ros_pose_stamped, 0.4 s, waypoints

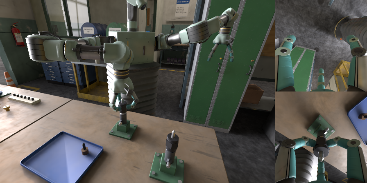R 421 -242 131, 0 0 -100, -56 -83 0, 30, tips 0 -23 132, 20 12 132, -20 12 132. L 374 452 289, 0 0 -100, 0 -100 0, 142, tips 0 82 147, 71 -41 147, -71 -41 147. Base. Camera 893 -427 450, -79 44 -43, 48 88 1
right_pose: {position: {x: 0.4213, y: -0.2425, z: 0.1306}, orientation: {x: 0.956, y: -0.295, z: 0.000, w: 0.000}}
right_gripper: {position: 0.0305}
right_thumb: {thumb_x: 0.0000, thumb_y: -0.0230, thumb_z: 0.1316}
right_index: {index_x: 0.0198, index_y: 0.0120, index_z: 0.1320}
right_middle: {middle_x: -0.0204, middle_y: 0.0119, middle_z: 0.1317}
left_pose: {position: {x: 0.3741, y: 0.4521, z: 0.2892}, orientation: {x: -1.000, y: 0.000, z: 0.001, w: 0.000}}
left_gripper: {position: 0.1421}
left_thumb: {thumb_x: 0.0000, thumb_y: 0.0820, thumb_z: 0.1466}
left_index: {index_x: 0.0711, index_y: -0.0411, index_z: 0.1465}
left_middle: {middle_x: -0.0711, middle_y: -0.0410, middle_z: 0.1465}
base: {forward: 0.0000, left: 0.0000, turn_left: 0.000}

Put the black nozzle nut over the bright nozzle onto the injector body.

right_pose: {position: {x: 0.4202, y: -0.2425, z: 0.1303}, orientation: {x: 0.678, y: -0.735, z: -0.001, w: 0.000}}
right_gripper: {position: 0.0158}
right_thumb: {thumb_x: 0.0000, thumb_y: -0.0152, thumb_z: 0.1277}
right_index: {index_x: 0.0070, index_y: 0.0057, index_z: 0.1241}
right_middle: {middle_x: -0.0095, middle_y: 0.0074, middle_z: 0.1257}
left_pose: {position: {x: 0.3739, y: 0.4518, z: 0.2893}, orientation: {x: -1.000, y: 0.000, z: 0.000, w: 0.000}}
